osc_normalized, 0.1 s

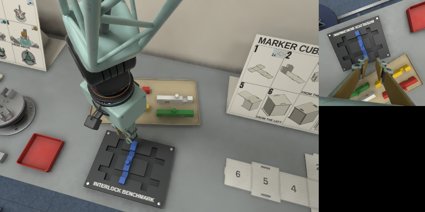R 708 346 110, -1 0 -100, 73 69 0, 30. Base. Camera 469 284 688, 49 -8 -87, -10 -99 3

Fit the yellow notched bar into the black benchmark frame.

[0.128, -0.004, 0.000, -0.004, 0.006, -0.199, 0.57, 0.000, 0.000, 0.000]
